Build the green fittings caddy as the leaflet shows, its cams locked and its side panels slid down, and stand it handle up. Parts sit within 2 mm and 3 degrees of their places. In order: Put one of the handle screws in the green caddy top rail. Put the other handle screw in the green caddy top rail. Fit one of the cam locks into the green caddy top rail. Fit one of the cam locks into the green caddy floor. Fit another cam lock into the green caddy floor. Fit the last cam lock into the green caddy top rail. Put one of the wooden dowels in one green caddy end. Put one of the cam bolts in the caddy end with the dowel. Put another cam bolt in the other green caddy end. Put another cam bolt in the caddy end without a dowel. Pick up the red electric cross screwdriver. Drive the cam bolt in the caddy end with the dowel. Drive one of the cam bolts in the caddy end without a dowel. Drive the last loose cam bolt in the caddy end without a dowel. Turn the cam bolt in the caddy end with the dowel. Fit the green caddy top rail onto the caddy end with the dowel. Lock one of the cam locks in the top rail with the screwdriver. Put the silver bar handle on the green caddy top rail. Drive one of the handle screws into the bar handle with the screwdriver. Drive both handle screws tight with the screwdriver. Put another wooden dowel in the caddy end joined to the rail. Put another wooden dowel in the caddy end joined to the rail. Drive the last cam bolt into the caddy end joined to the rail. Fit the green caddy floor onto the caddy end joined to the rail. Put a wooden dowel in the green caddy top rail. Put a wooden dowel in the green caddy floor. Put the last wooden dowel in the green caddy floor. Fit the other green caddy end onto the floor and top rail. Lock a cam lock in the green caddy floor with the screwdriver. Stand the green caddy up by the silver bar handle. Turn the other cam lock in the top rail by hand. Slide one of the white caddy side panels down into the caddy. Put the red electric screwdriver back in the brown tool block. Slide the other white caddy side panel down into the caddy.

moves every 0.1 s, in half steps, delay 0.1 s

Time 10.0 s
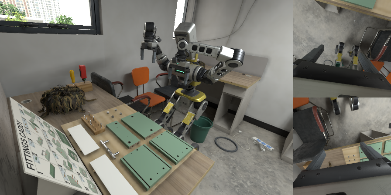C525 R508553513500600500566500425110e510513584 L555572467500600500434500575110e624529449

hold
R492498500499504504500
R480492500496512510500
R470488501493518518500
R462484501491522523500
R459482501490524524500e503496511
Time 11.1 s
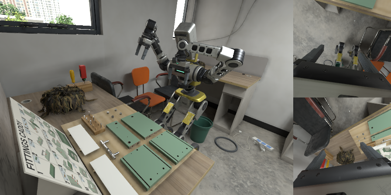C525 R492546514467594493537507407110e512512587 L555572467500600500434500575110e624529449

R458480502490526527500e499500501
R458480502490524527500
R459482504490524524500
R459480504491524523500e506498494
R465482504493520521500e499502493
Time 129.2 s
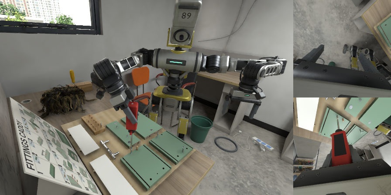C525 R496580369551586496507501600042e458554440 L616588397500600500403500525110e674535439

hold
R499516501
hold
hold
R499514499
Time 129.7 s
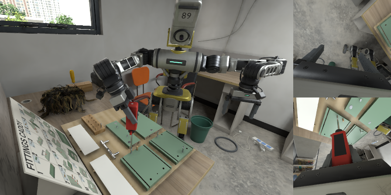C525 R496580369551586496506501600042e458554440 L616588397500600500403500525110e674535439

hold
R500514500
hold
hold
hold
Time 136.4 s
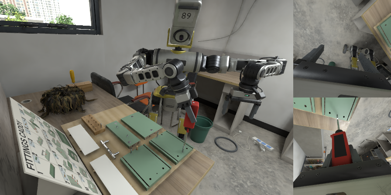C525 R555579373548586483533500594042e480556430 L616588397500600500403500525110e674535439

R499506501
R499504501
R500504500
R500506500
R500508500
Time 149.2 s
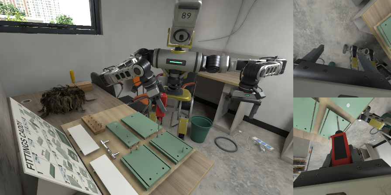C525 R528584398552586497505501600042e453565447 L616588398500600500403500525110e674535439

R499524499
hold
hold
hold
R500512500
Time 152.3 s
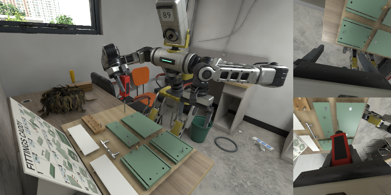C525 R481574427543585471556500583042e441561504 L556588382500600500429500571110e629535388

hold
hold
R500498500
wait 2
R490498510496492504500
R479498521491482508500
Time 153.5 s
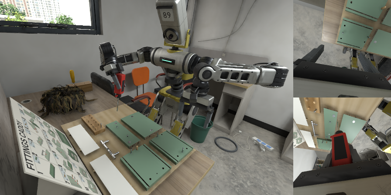C525 R473575435540587472533515593042e439560512 L557588382500600500429500571110e629535388

R466498536487470515500
R464498535487470515500
R464498535487468515500
R464500535487468515500
R466498534486470514500
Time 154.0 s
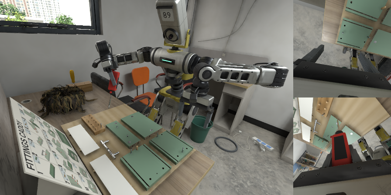C525 R463574445536589471502530595042e437560522 L557588382500600500429500571110e629535388

R466498534486470514500
R464498535487470515500
R464498535489470514500
R466498534487470513500
R466498534486470514500
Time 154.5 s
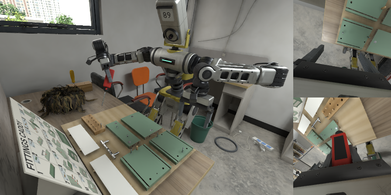C525 R453574454533590470471540587042e437560533 L557588382500600500429500571110e629535388

R464498535487470515500
R464496535487470515500
R466498534486470514500
R466498534486470514500
R466498534487470515500
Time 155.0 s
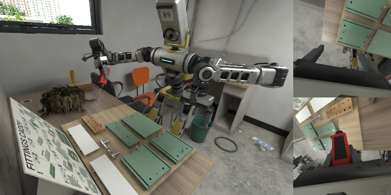C525 R444574463530590467443544569042e438559543 L557588382500600500429500571110e629535388

R466498534487470515500
R466498534486470514500
R464498535486470514500
R464498535487470515500
R466496534487470515500
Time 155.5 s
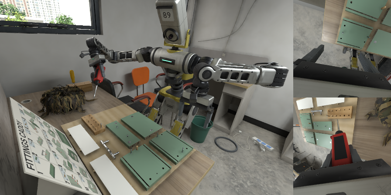C525 R434574473527589463421542544042e440557553 L557588382500600500429500571110e629535388

R466496534486468514500
R466498534486468514500
R466498534486470514500
R466498534487470515500
R466496534487470515500
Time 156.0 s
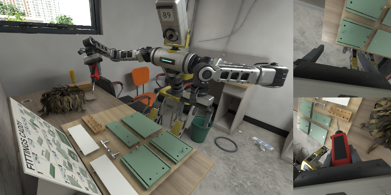C525 R425574482527588460407534513042e443555561 L557588382500600500429500571110e629535388

R466498534486470514500
R466498534486470514500
R466498534487470515500
R469496534487470515500
R467496535486470514500
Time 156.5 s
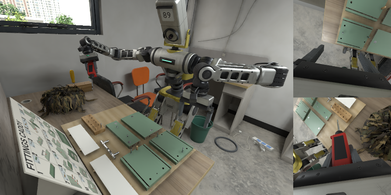C525 R416574491527586456404521482042e445553565 L557588382500600500429500571110e629535388

R467498535486470514500
R467498532486470514500
R469496531487470515500
R474496525490476513500
R484498518493484507500
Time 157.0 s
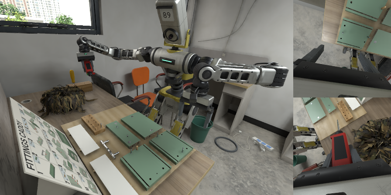C525 R407573500528584453411504455042e445553566 L557588382500600500429500571110e629535388

R491500508496492504500
hold
R500498500
hold
L496502499500500500460
L476508495500498500460
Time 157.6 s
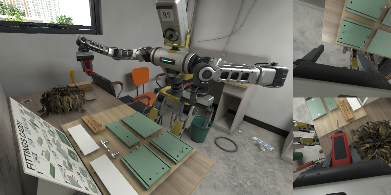C525 R405573501528583452413501450042e445553566 L557588382500600500429500571110e629535388

L453516492500496500460
L432524488500494500460
L417530484500494500460
L411532483500494500482
L411530483499494501500e401480476
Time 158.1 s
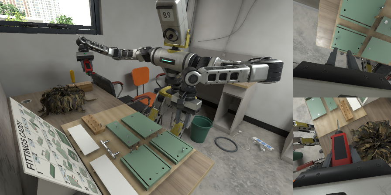C525 R405573501528583453413501450042e445553566 L543593379500600500427500568030e614528382

L410530482499494501500e403484483
R501498501499498499500 L410532482499492501500
L410532485501492501500
R500498500 L411530483501494501500
L410530482499494501500
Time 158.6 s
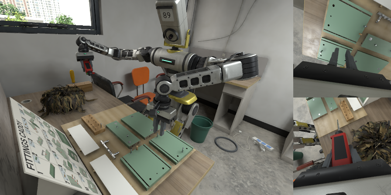C525 R405573501529583452414501449042e445553566 L518601374501600500422500563022e587526377

L410532482499492501500
L414532483499492501500
L421534485499494501500
L448536490
L479538496
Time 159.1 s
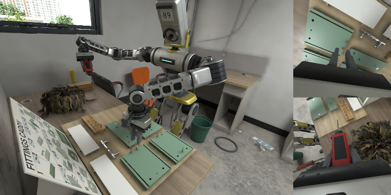C525 R405573501529583452414501449042e445553566 L495610370501600500419500558022e563533380

L497524497e491506503
hold
hold
hold
hold
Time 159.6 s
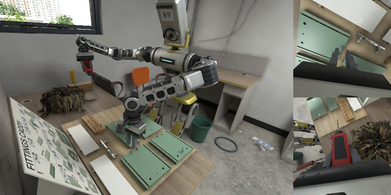C525 R405573501529583452414501449042e445553566 L492616370500600500419500558022e559536382

hold
L500500500
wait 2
L500524500
L501544501
L501548501501500499500
L500536500
L500522500
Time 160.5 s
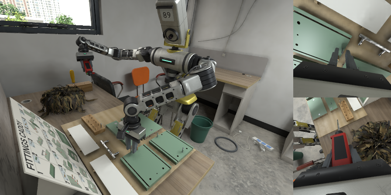C525 R405573501529583452414501449042e445553566 L492623370500600500418500558022e557540382

hold
hold
L500498500500500500478
hold
hold
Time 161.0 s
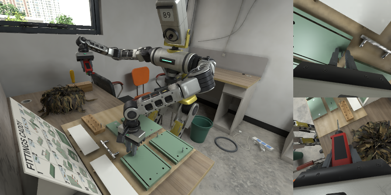C525 R405573501529583452414501449042e445553566 L492626370501600500418500558008e557542382

hold
hold
hold
hold
hold
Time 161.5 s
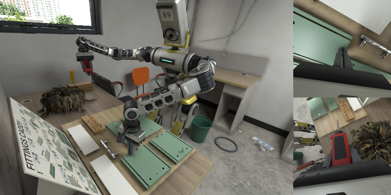C525 R405573501529583452414501449042e445553566 L492626370500600500418500558005e557542382

L501498499
hold
hold
hold
L500472500
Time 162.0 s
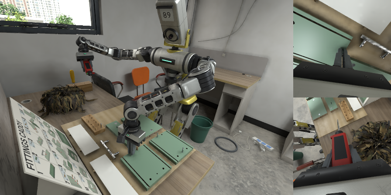C525 R405573501529583452414501449042e445553566 L492626370500600501418500558005e557542382

L500446500
L501434499500496500500
L506438497500488500500
L510460493499478499500
L513484490499468499500
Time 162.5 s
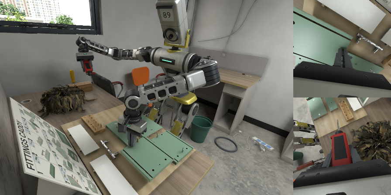C525 R405573501529583452414501449042e445553566 L493612369499600501415499553005e560535381

L513498490500464500500
L513498487500464500500
L514498486499464499500e504492499
L513498487500464497500e504488501
L514498489500464497500
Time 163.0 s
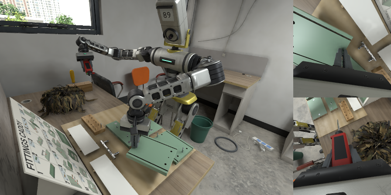C525 R405573501529583452414501449042e445553566 L496612366500600501402499521005e563533380

L514498489499462499500
L514500489499464499500
L514498489499464499500
L514498489499464499500
L514498489500464500500
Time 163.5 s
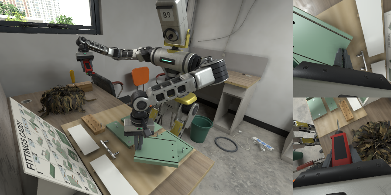C525 R405573501529583452414501449042e445553566 L500612363500600500401500486005e565532380

L514498489501464499500
L514498489501464499500
L511498489500464497500
L513498490499464499500
L513498490500462500500
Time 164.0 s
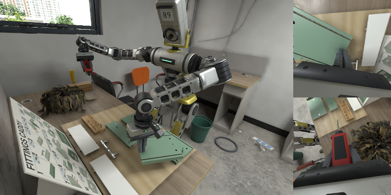C525 R405573501529583452414501449042e445553566 L503612360500600500411500454005e568532379

L514498489501462499500
L514498489501464499500e513508496
L514498489501464499500
L514500489501464499500
L514498489500464500500
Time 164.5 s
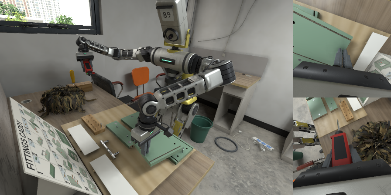C525 R405573501529583452414501449042e445553566 L507612356500600501433500426005e571532378

L514498489500464500500
L514498489501464499500
L513498490501464499500
L514498489500464500500
L514498489500464500500
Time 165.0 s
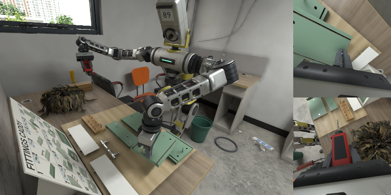C525 R405574501529583452414501449042e445553566 L510612353499600501462500407005e574532377

L514498489501464499500e511508497
L513498490501464499500e511510497
L514500489501462499500
L513498487500462500500
L511498489500464500500
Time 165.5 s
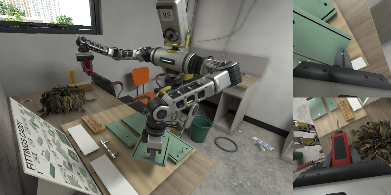C525 R405573501529583452414501449042e445553566 L514612350500600500497500400005e577533377

L513498490501464501500
L514498489501464501500
L514498489501464499500
L513498490501464499500
L513498490501464501500
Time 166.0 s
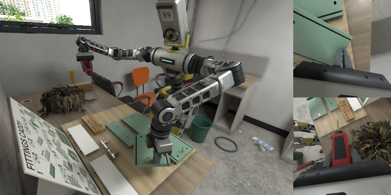C525 R405573501529583452414501449042e445553566 L518612347500600500531500405005e579533377

L514498489501464501500
L513498490500464500500e513506499
L513502490500464500500e511510497
L511520492501470501500
L509538492501478501500
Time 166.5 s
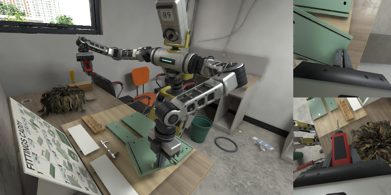C525 R405573501529583452414501449042e445553566 L521612344499600500561500421005e582534376

L506552497501488501500
L500552500
L499540501
L500524500
L501510501
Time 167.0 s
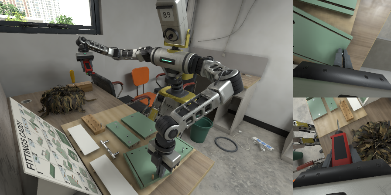C525 R405574501529583452414501449042e445553566 L522625343499600500567500426005e580540376

hold
hold
L500502500500500500517
hold
hold
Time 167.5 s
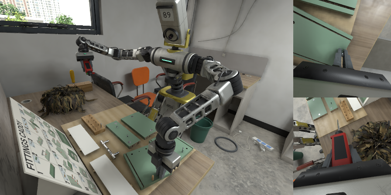C525 R405573501529583452414501449042e445553566 L522626343499600500567501426021e580541376

hold
L500484500
L500458500
L496444507500504503540
L486450520500514508540
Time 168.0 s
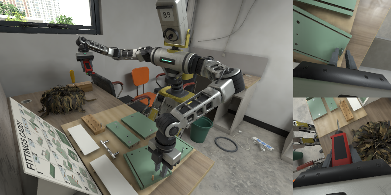C525 R405573501529583452414501449042e445553566 L522620343499600500567501425022e581539376

L476466532501522513540
L468484539501526516524
L466496542501528518500
L466498542501530521500
L464498543501530521500
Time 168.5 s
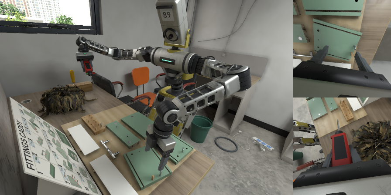C525 R405574501529583452414501449042e445553566 L514614353485599502548509413084e586536376

L466498545503530520500e508502500
L466498545503530520500
L466498545500530520500
L466498545500530520500
L466496545503530520500
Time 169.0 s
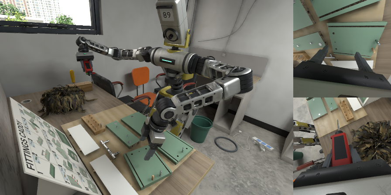C525 R405573501529583452414501449042e445553566 L505613365468594509519516403084e588538376

L467496546503530520500
L468496545501530521500
L468498545501530521500
L467496543501528518500
L467496546501530518500
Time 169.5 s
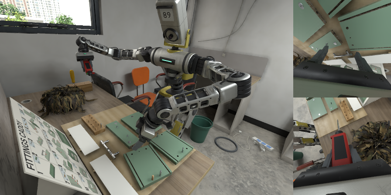C525 R405573501529583452414501449042e445553566 L496612377456587521488518402084e588542375

L466496548501530521500
L468496548501530521500
L470496546503530520500
L468496545503530520500
L470496546501530518500e477518503
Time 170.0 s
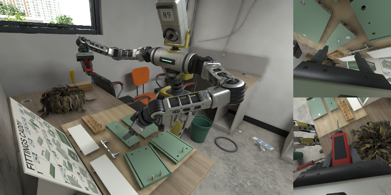C525 R405573501529583452414501449042e445553566 L487611390449578536458514410084e585548376

L470496546500528520500
L470496546501530521500
L471496545503530520500
L471496545501528518500
L476508538501522516500
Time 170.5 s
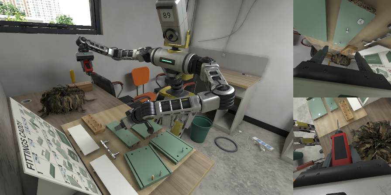C525 R405573501529583452414501449042e445553566 L478610402447568551433504426084e578555377

L487528521501514510500
L497530508
L500516503
L500504500499500501500
hold
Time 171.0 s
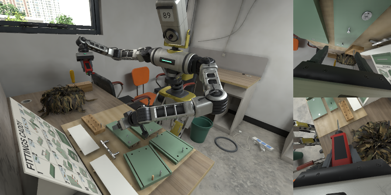C525 R405573501529583452414501449042e445553566 L476615407448564556427500432084e574561379

hold
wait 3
L501526499
L500554497500498500500
L500560500
L500546500
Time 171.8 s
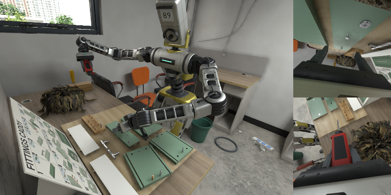C525 R405573501529583452414501449042e445553566 L476621406448564556427500432084e574564380

L500526500
hold
hold
L501500501500500500460
L501500501500500500460
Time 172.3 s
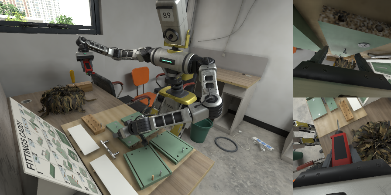C525 R405573501529583452414501449042e445553566 L476627406447564556427500432084e573568381

L500500500500500500460
L500500500500500500490
L500500500500500500490
L500500500500500500490
hold
hold
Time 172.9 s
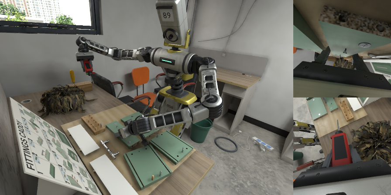C525 R405573501529583452414501449042e445553566 L476627406447564556427500432069e573568381

hold
hold
L500474500
L501448499
L504430493497500497500e510450485
L511430486493500493500
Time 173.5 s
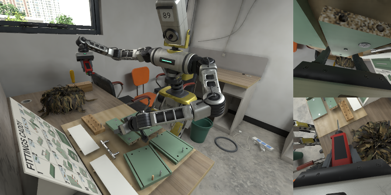C525 R405573501529583452414501449042e445553566 L476620406448565555427500432069e574565380

L519444471483502489500
L527466456475504483500
L532478449471506478500
L535480447471504478500
L536480448471504478500
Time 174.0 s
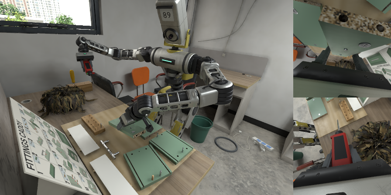C525 R405573501529583452414501449042e445553566 L483609396460581542425497434069e575550377

L536482448471504478500
L533482448469506477500
L533480448469506477500
L535478447471504478500
L535478447471504478500e491460506
